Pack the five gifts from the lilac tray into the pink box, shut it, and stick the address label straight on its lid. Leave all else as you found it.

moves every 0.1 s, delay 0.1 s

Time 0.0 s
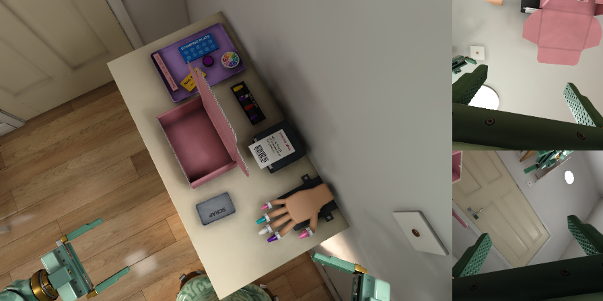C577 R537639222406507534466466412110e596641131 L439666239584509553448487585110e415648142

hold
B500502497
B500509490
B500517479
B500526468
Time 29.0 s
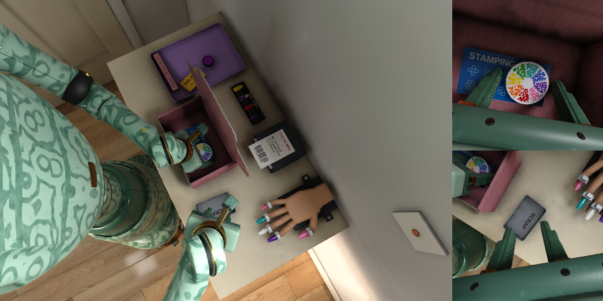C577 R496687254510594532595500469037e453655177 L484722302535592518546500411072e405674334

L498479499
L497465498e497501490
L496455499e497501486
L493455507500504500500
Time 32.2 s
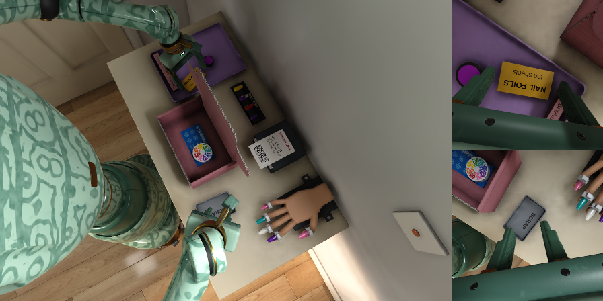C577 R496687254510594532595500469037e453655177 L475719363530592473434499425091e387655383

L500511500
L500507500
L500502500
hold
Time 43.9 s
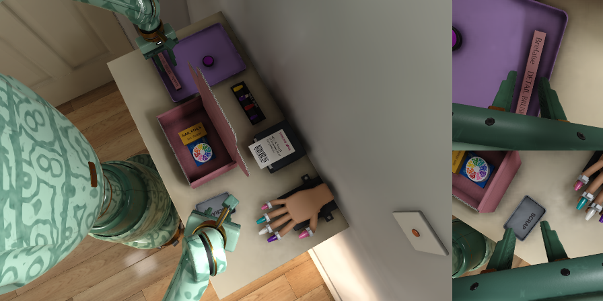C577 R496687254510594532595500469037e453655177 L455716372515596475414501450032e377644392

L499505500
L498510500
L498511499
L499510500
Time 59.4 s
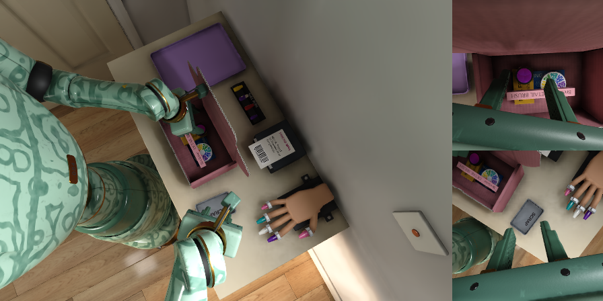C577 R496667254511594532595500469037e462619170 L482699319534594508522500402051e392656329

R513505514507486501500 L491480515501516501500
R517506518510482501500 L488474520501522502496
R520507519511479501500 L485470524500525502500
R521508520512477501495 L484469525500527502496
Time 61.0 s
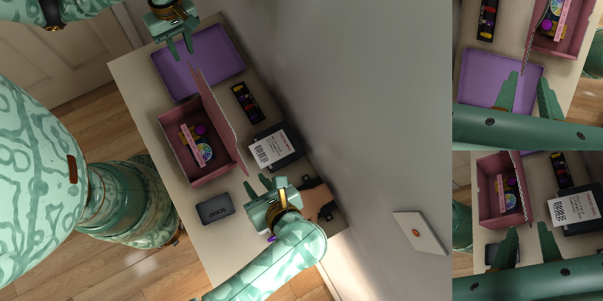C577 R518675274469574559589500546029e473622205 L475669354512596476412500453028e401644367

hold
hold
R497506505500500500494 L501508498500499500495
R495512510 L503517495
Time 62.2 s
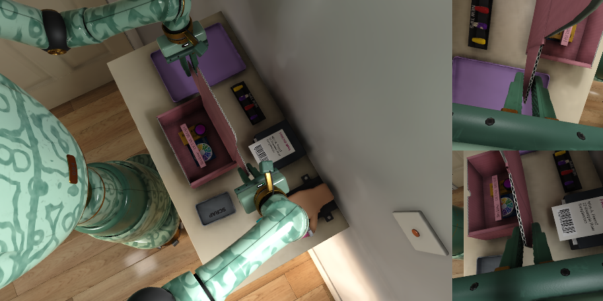C577 R513686283469574559589500546014e471625214 L478684350512597477411500454013e401649356

hold
R500500500500500500497 L500500500500500500497
hold
hold
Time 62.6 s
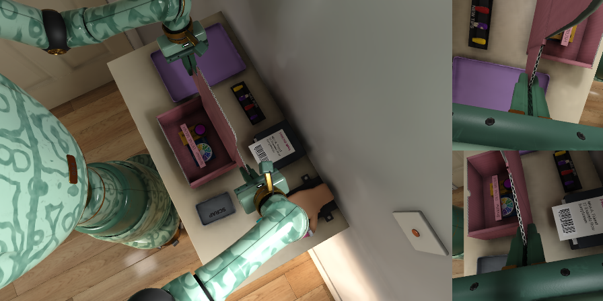C577 R513686283469574560589500546003e471626214 L478684350512597477411500454003e402649356

hold
R498500499500504500497 L498500499500497500497
R497500499500507500500 L497500498500493500500
R495500498500511500500 L495500497500488500500
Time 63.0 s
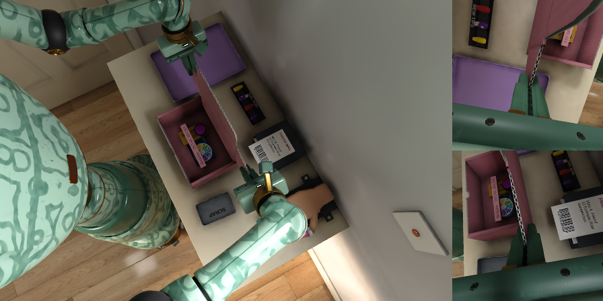C577 R513686283471574561590500543002e470626213 L478684350513597477413500451002e401649356

R493500497500515500500 L494500496500485500500
R491500497500518500500 L494500495500483500500
R491500498500519501500 L494500494499481500500e489506487
R491500499500519501500 L494500493499481500500e490506485
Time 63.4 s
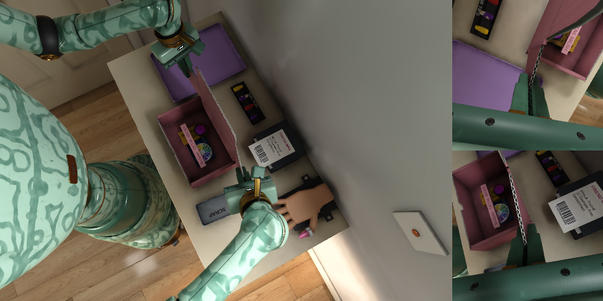C577 R510686282486574565598499521002e465631201 L475684349518597481426500433002e397651354

R491500499500519500500 L495499493500481500500e491506485
R491500500500519500500 L495499492500481500500
R491500501500519501500 L496500492499481500500
R491500502500519501500 L497500492499481500500
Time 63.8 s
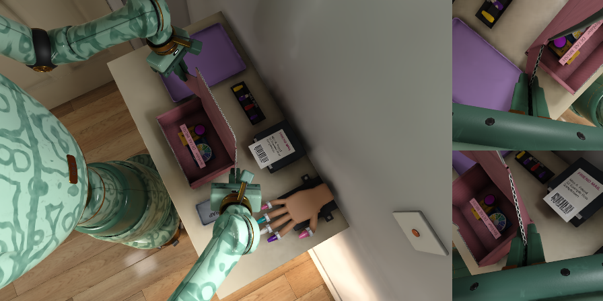C577 R507686281505574567600500493002e458635191 L473684346523596487448500415002e392653347

R491500502500519500500 L497499491500481500500
R491500503500518500500 L497499491500481500500
R491500504500518500500 L498499491500481500500
R491501504500518500500 L498500491500481499500
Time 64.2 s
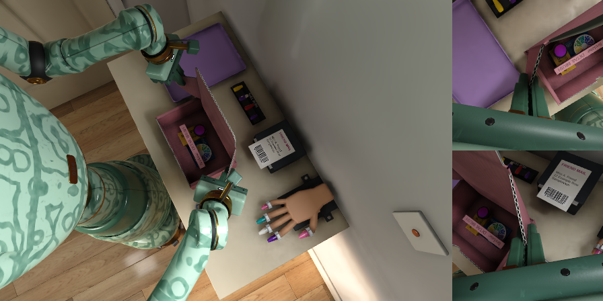C577 R504686282524574563594500465002e451639187 L472684343525596493474500403002e390655340

R490501505501518499500 L498500490500481498500
R490501505502518498500 L498500489500482497500
R490501505502518497500 L499501489501482496500
R490502505503517497500 L499501488501483495500
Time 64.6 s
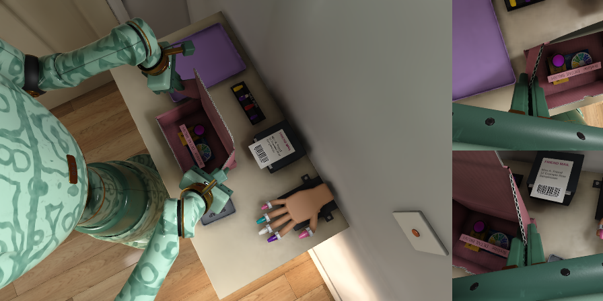C577 R500687283542572555580498440002e440646190 L471684339529596502502502400002e387656332

R489502505504517496500 L498502488501483494500
R489503505505516495500 L497503488501484493500
R488504506505516494500 L497504488501484492500
R488505505506515493500 L497505488502485490500
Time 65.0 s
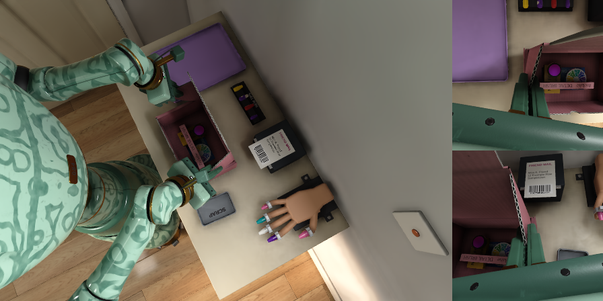C577 R496688284561566545561498421002e425654198 L469685335535593513529503404002e382656326

R489506505508514492500 L497506487502486489500
R489507503509512490500 L495508488503489487500
R489509502509509489500 L494510489504491486500
R489510501509504487500 L492512490505496485500
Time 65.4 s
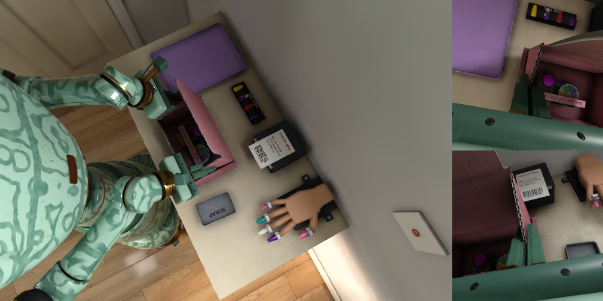C577 R493690285578551537542501409002e407656207 L467688331547585526549500413002e372655323

R490511499508501486500e476498506 L492513492507499485500
R491512499507499485500e489498500 L492514494508502485500
R492513499505497485500 L492514495508504486500
R493512500503496488500 L493512496508504489500
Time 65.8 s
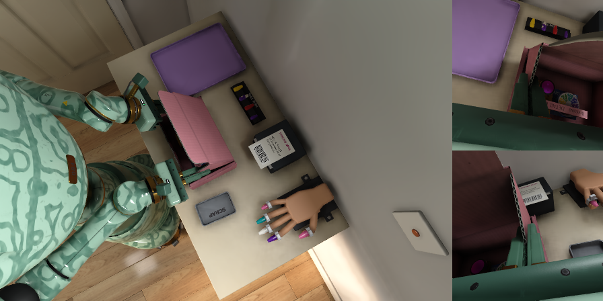C577 R489695284587529539540503408002e398655209 L464693329563569535551497414002e361653329

R495509500502496491500 L495510495506504493500
R496505501501497495500 L498506496503503496500
R497503502
R498501503499498500500 L500502497
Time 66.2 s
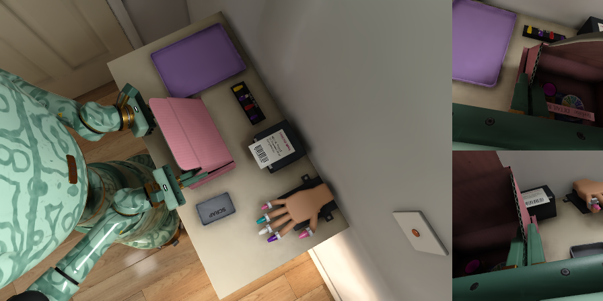C577 R488698283589517543543502410002e403656205 L463696329571559538548498412002e356651332

R498501503
L500501497500502501520
hold
hold
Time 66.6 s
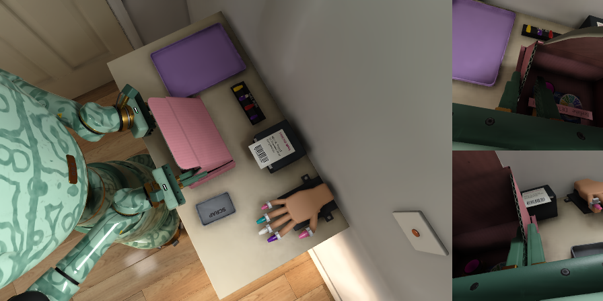C577 R488698283588517544544501410002e403656205 L462696328571560537547498412023e356651332

L496497498
L490491495
L482482492e483494499
L475474491500501500508e477490500
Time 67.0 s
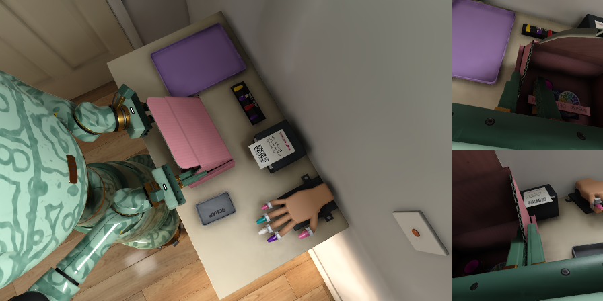C577 R488698283588517544545501411002e404656205 L460694327571560537547499412023e354651332

L480473501499508503500e480489520
L492476515497518507511e492489550
L502478525496525508500e505486574
L506478528496527509508e516478586
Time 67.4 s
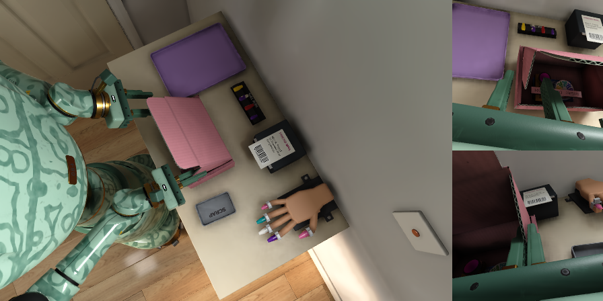C577 R487698283588517544545501411002e404656205 L453683329572565522531498405040e347646342

L510479526496527509500
L514480523495527509509
L522483517495527509500
L531486510496526510508
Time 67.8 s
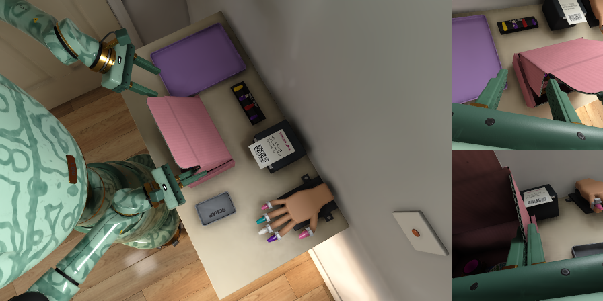C577 R487698283588517544545501411002e404656205 L458674339566574490492494401057e357634377

L535490497496525509500
L532493484495525509509
L526495474495526509500
L521496469496527509508
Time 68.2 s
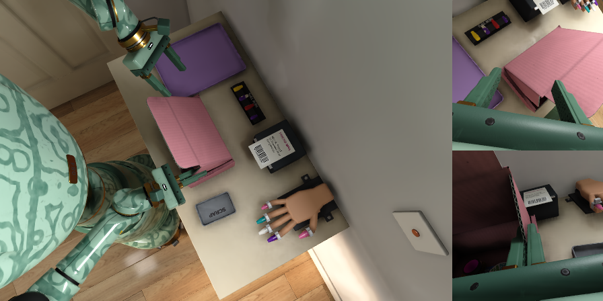C577 R487698283588517544545501411002e404656205 L471671335546581464457484411074e380625392

L519497465495527509500
L518497462495526509508
L518496461495525508500
L516496463496524508504
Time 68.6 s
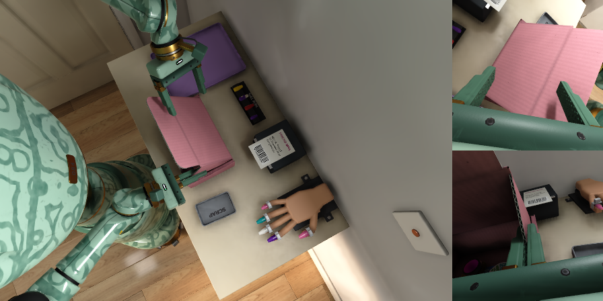C577 R487698283588517544545501411002e404656205 L479670320517582445429472435090e403628386

L513497470497520507500
L509497479498514505500
L505498489499507502500
L501499496
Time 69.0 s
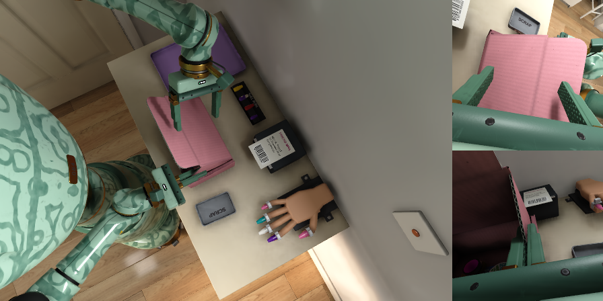C577 R487698283588517545545501411002e404656205 L484668308495580440418463457093e422628375

L500500499500500500500
hold
L500500500
L496503498
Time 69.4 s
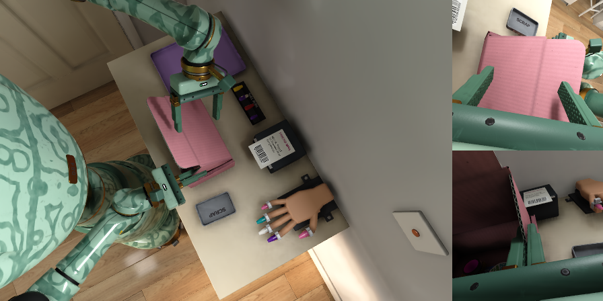C577 R487698283588517544545501411002e404656205 L484668308494580441417463458093e423627374

L491508496
L486513493
L483518491e486514496
L485523492
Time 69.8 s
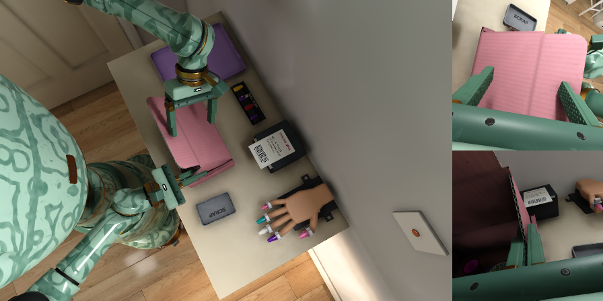C577 R487698283588517544545501411002e404656205 L480673306495580441418463457094e421629374

L489527495
L496530499
L502532502
L507527505501500498500
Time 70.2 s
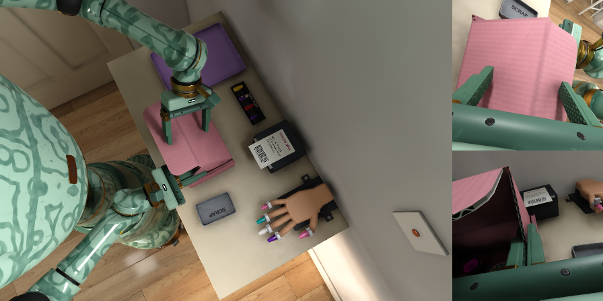C577 R487698283588517545545501411002e404656205 L477683304494580440418462458094e416635371

L509521506502500497500
L507513505
L504507503
hold
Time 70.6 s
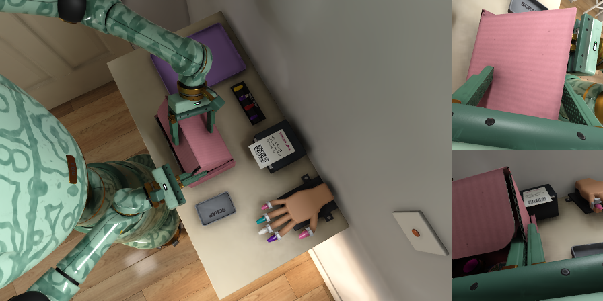C577 R488698283588517544545501411002e404656205 L480690305495580440417464457094e417637368

hold
R500500500500500500516
hold
hold
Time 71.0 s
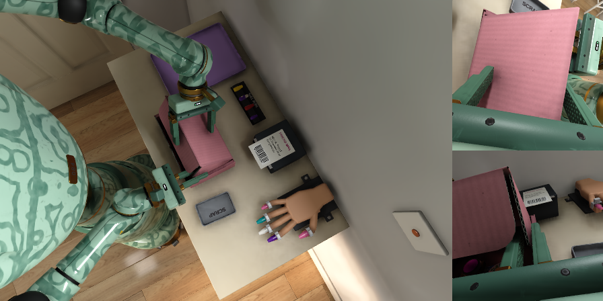C577 R488698283588517544545501411019e404656205 L480690305496580441417464457094e417637368

hold
hold
R494499497
R487497493
R480496484499500502500e476495485
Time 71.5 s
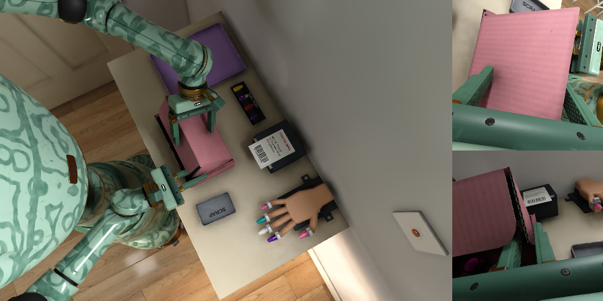C577 R486698283588517544545501411018e403656205 L480690305496580441417464457094e417637368

R478494475498500505508 L500501500501500499495
R485495470496500508500 L500502500501500498500
R496497469494500510500 L499503500502500497500
R504498470494500511500e483493486 L499504500502500497500
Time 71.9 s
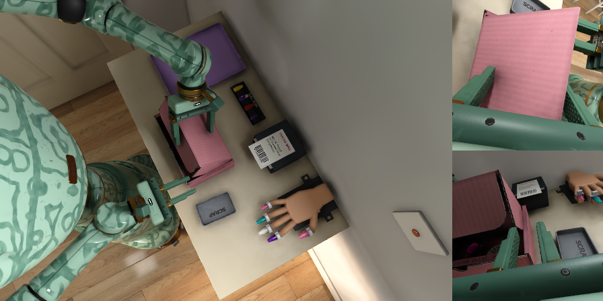C577 R479696272586527543545501411026e391653197 L480691305497581441416466457090e416637368

R506496471493499511504e508494469 L499506500503500495493
R507496470491496513500e534492449 L498510499505500492500
R507498471490493514500e549487444 L496512497506500489500
R506499480489487513500e557483450 L494514497507500488500
